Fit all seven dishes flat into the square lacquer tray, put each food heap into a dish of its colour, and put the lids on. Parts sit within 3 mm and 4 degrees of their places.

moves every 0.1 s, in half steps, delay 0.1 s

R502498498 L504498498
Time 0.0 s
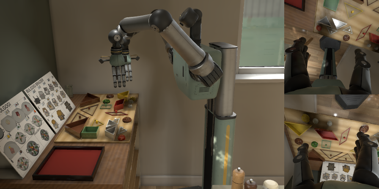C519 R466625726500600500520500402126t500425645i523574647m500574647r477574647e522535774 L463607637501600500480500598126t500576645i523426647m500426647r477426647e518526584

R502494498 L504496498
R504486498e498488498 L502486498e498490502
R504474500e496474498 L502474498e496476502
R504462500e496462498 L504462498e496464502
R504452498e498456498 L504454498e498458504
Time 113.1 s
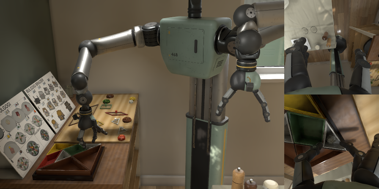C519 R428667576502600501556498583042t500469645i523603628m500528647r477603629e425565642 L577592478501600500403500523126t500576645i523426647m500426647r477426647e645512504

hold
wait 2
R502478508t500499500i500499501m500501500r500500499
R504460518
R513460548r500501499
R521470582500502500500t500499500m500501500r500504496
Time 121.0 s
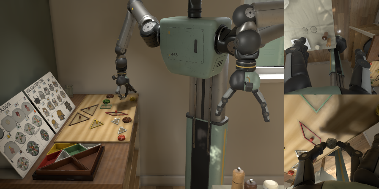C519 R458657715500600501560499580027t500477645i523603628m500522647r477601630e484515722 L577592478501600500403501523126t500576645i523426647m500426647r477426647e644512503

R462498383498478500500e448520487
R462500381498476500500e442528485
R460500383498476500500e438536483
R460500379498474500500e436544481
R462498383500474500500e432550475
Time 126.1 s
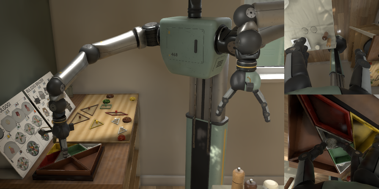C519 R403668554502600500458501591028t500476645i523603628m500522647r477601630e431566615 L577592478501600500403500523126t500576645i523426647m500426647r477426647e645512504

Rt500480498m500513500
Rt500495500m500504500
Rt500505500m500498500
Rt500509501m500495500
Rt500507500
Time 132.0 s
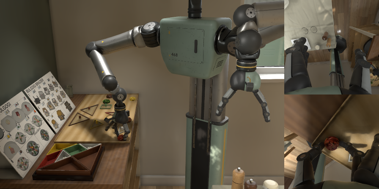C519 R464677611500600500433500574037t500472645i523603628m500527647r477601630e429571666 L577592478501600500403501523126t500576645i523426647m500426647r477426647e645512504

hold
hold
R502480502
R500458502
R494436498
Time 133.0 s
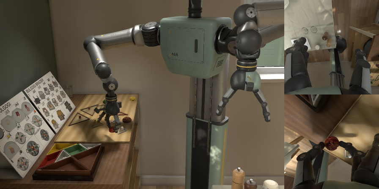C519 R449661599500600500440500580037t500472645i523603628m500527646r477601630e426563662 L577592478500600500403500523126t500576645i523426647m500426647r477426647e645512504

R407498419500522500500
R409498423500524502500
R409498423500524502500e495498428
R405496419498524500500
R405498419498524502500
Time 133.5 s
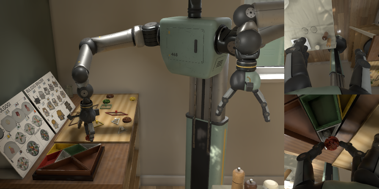C519 R423661577502600500460501592037t500472645i523603628m500527646r477601630e424563644 L577592478501600500403501523126t500576645i523426647m500426647r477426647e645512504

R405498419500524502500
R407496421500522502500
R411496425500518502500e526492388
R421500435500514502500e536488383
R433500447500512502500e548494381
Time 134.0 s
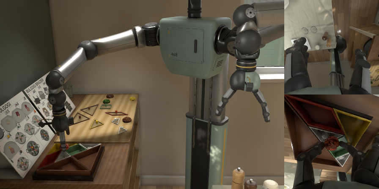C519 R399661555503600500478501598037t500472645i523603628m500527646r477601630e429562615 L577592477501600500403501523126t500576645i523426647m500426647r477426647e645512504

R447500461500508504500e552506389
R462500473500504504500e562518401
R476504484
R486502490498500502500
R496502498
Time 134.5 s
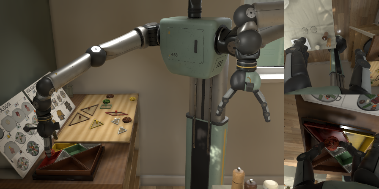C519 R389663547503600500482501598037t500472645i523603628m500527646r477601630e444566591 L577592477500600500403500523126t500576645i523426647m500426647r477426647e645512504

R500502504
R502502506500500502500
hold
hold
hold
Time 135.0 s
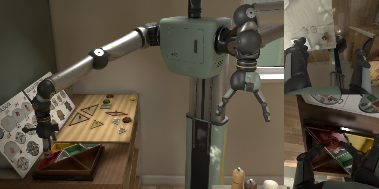C519 R389664547502600500482501598037t500472645i523603628m500527646r477601630e445567591 L577592477500600500403500523126t500576645i523426647m500426647r477426647e645512504

hold
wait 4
R504508510
R506518512
R506522512
R506518508
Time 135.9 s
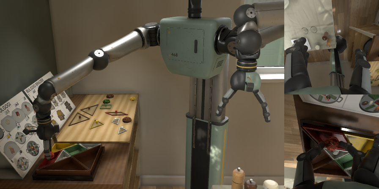C519 R389667548502600500482501598037t500472645i523603628m500527646r477601630e445569591 L577592477500600500403500523126t500576645i523426647m500426647r477426647e645512504

R504512506
R504506504
R504502504
hold
hold
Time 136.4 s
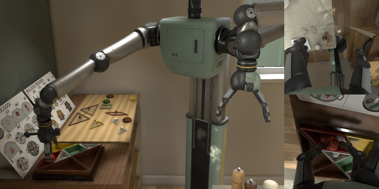C519 R389670548502600500482501598037t500472645i523603628m500527646r477601630e446571591 L577592477500600500403500523126t500576645i523426647m500426647r477426647e645512504

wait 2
Rt500489500m500506500
Rt500483499m500509500
Rt500480498m500511500
R504498506t500494499m500503500
Rt500501500m500497500
Rt500506501m500495501
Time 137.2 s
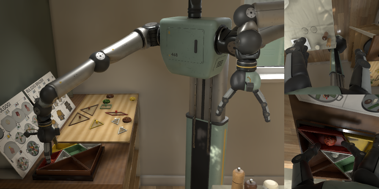C519 R389670548502600500483501598056t500460644i523603628m500534646r477601630e446571591 L577592478500600500403500523126t500576645i523426647m500426647r477426647e645512504

Rt500505501m500495501
Rm500498500
Rm500501499
hold
Rm500502500
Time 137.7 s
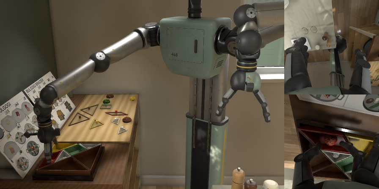C519 R389670548502600500482501598047t500466645i523603628m500530646r477601630e446571591 L577592477500600500403500523126t500576645i523426647m500426647r477426647e645512504

hold
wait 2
R502476506t500497500i500499501m500504500r500502498
R502458508t500496500m500505500e488476504
R504460518e480478516
R506472530500502498500e461478545
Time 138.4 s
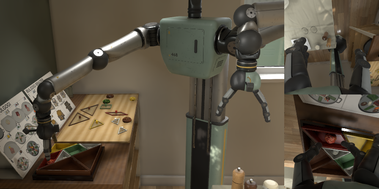C519 R389665548502600499482501598054t500463645i523603629m500535647r477601630e444568592 L577592477500600500403500523126t500576645i523426647m500426647r477426647e645512504

R505476536e451478563
R503476536e459482559
R505478540e467488559
R503484566e459486587
R500490600e456484617
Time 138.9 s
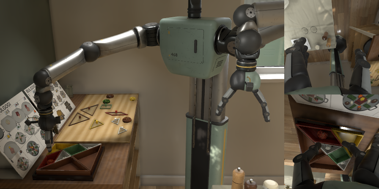C519 R388658560502600500483501599056t500462645i523602629m500536647r477601631e429561615 L577592477500600500403500523126t500576645i523426647m500426647r477426647e645512504

R498496620
R498500628
R498502628
R498500628
R496500626
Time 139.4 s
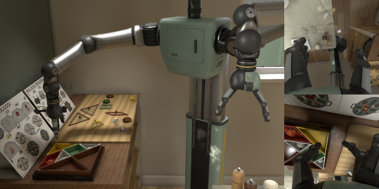C519 R387657591501600499483501598056t500462645i523602629m500536647r477601631e424559645 L577592478500600500403500523126t500576645i523426647m500426647r477426647e645513504

R496500626500500496500
R498500624
R500500624
R506500626500506500500
R510500626500516500500
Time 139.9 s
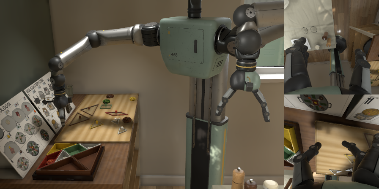C519 R386657629502600499484501599056t500462645i523602629m500536647r477601631e430555679 L577592478501600500403501523126t500576645i523426647m500426647r477426647e645512504

R516498626500528500500
R522500626500538500500
R528500624500548500500
R532500622500554500500
R540498621500560500500
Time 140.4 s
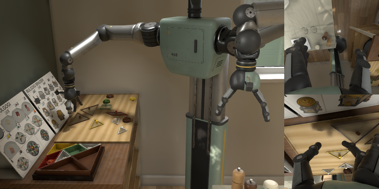C519 R391658660502600499518501598056t500462645i523602629m500536647r477601631e440551697 L577592478501600500403501523126t500576645i523426647m500426647r477426647e645512504

R546498615500564500500e561482565
R552498613500566500500e567486563
R556498607500566500500e567484555
R560498605500568500500e567480549
R561500595500566498500e571488547
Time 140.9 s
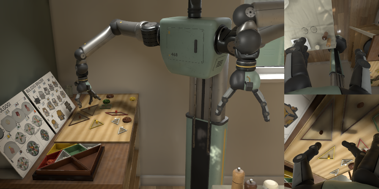C519 R406658694501600498576500565056t500462645i523602629m500536647r477601631e462543718 L577592478501600500403501523126t500576645i523426647m500426647r477426647e644512503

R563500589500566500500e569492539
R569498591502566500500e577494539
R571496587502566500500e579498535
R575500585500568500500e580498531
R577498581500566500500e580502525
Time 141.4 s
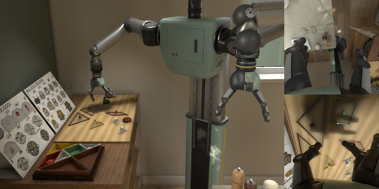C519 R425658719500600499600500506056t500462645i523602629m500536647r477601631e484542728 L577592478501600500403501523126t500576645i523426647m500426647r477426647e644512503

R579498579500566498500e580502521
R585500583502566498500
R587500585502564500500e562470507
R589500587500564500500e540450499
R589498589500562500500e530446496
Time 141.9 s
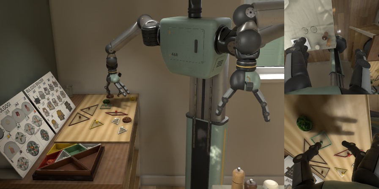C519 R448658742500600499584499446056t500462645i523602629m500536647r477601631e502536731 L577592478501600500403501523126t500576645i523426647m500426647r477426647e644512504

R591500591502558500500e520452494
R587500587502550500500e528478498
R581506581500544498500e540508503
R571516569500534500500
R549524549500522500500
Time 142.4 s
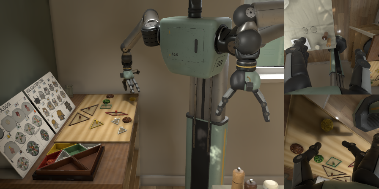C519 R471659764500600499551499414056t500462645i523602629m500536647r477601631e511533731 L577592478500600500403500523126t500576645i523426647m500426647r477426647e644512503

R530528532500514500500
R514524514502506500500
R504518504
R500512500
R500506500
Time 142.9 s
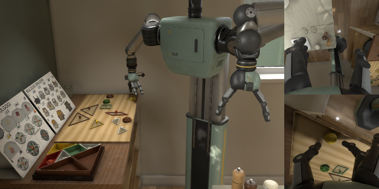C519 R475666768500600500545500411056t500462645i523602629m500536647r477601631e512539732 L577592478501600500403501523126t500576645i523426647m500426647r477426647e644512503

hold
hold
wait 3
R500500498
hold
hold
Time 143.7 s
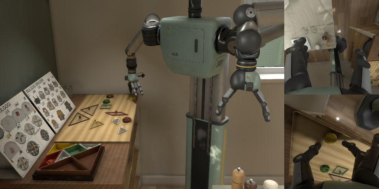C519 R475666768500600500545500411056t500462645i523602629m500536647r477601631e512539732 L577592478501600500403501523126t500576645i523426647m500426647r477426647e644512503

R496510500
R490520500
R492530500
R496534500
R500530500
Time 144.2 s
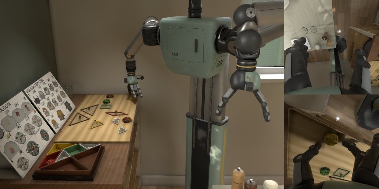C519 R474672768500600500545500411056t500462645i523602629m500536647r477601631e510544732 L577592478501600500403501523126t500576645i523426647m500426647r477426647e644512503

R500520500
R502514500
R500508500
R500504498
R502502498
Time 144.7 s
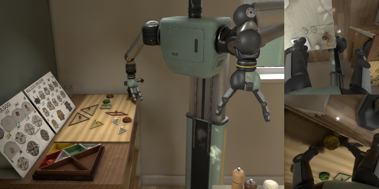C519 R474676768500600500545500411056t500462645i523602629m500536647r477601631e509548732 L577592478500600500403500523126t500576645i523426647m500426647r477426647e644512503

R502502500
hold
R500498500
hold
Rt500508500i500501499m500492500r500504496
hold
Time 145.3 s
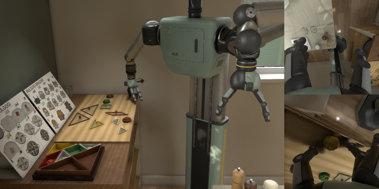C519 R474676768500600500545500411056t500462645i523602629m500536647r477601631e509548732 L577592478501600500403501523126t500576645i523426647m500426647r477426647e644512503

hold
Rt500504500r500503497
Rt500504500m500498500
Rt500505499m500496500
Rt500507499m500494500
Rt500507498m500492499
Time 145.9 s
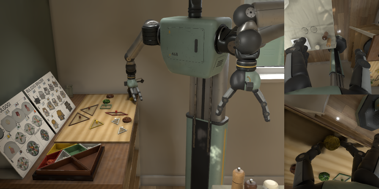C519 R474676768500600500545500411042t500470645i523603628m500530647r477602630e509548732 L577592478501600500403501523126t500576645i523426647m500426647r477426647e644512503

Rt500507498m500491498
Rm500489497
hold
hold
R502480500
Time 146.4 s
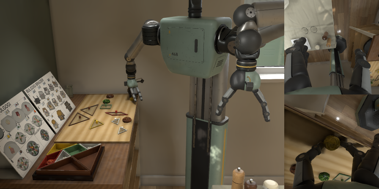C519 R474676768500600500545500411041t500471645i523603628m500529647r477602630e509548732 L577592478501600500403501523126t500576645i523426647m500426647r477426647e644512503

R502458498
R500434494500502500500
R494420480
R479432444500504500500
R463456409500508500500e494446490
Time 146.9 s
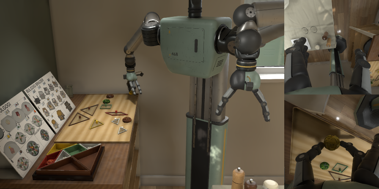C519 R471660763500600500544500410041t500471645i523603628m500529647r477602630e512533731 L577592478501600500403501523126t500576645i523426647m500426647r477426647e644512503

R454476391500508500500e456442487
R452492387498508500500e424442481
R452498383498510500500e408450475
R454500385498512500500e416468475
R454500383498512500500
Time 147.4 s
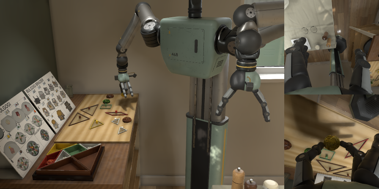C519 R459657734501600500537500407041t500471645i523603628m500529647r477602630e498521727 L577592478501600500403501523126t500576645i523426647m500426647r477426647e644512504

R454500385498512500500
R454498387498512500500
R454498389500512500500
R452498385500512500500e446534491
R452500383498512500500e440540487
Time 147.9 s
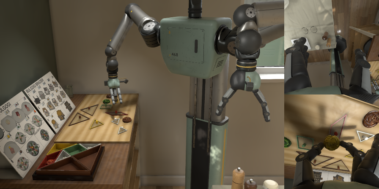C519 R444657699501600500525500403041t500471645i523603628m500529647r477602630e479524723 L577592478501600500403501523126t500576645i523426647m500426647r477426647e644512504

R452500385498512500500e434542481
R452498385500514500500e426546473
R452498387500514500500e423550465
R454498387500514500500e419552453
R454498389500512500500e423552449
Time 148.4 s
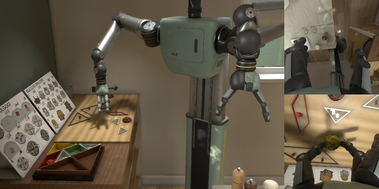C519 R432658670501600499513499401041t500471645i523603628m500529647r477602630e463534718 L577592478501600500403501523126t500576645i523426647m500426647r477426647e644512503

R452498385500512500500e421554437
R452498383500514500500
R454500387500514500500
R452498387500512502500
R452498387500510502500
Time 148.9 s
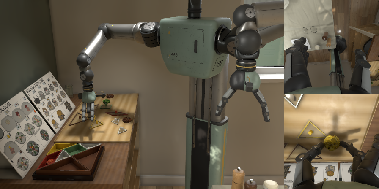C519 R418658638502600499500499400041t500471645i523603628m500529647r477602629e442549700 L577592478501600500403501523126t500576645i523426647m500426647r477426647e644512504

R454498387500510502500e444536401
R452498385500512502500
R452496387500510502500
R454498387500510500500
R452498385500508502500
